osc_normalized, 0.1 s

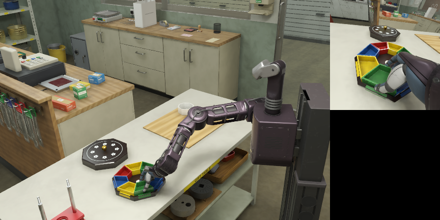R 588 133 47, 42 26 -87, 47 -88 -4, 36, tips 12 7 105, 13 73 106, 5 38 53, -9 36 47, -19 36 42. Base. Camera 220 1241 1013, 19 -87 -46, -98 -19 -5

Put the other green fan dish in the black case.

[-0.001, -0.001, -0.012, 0.000, 0.000, 0.000, 0.48, 0.000, 0.000, 0.000, 0.000, 0.000, 0.000, 0.000, 0.000, 0.000, 0.000, 0.000, 0.000, 0.000, 0.000, 0.000, 0.000, 0.000, 0.000]
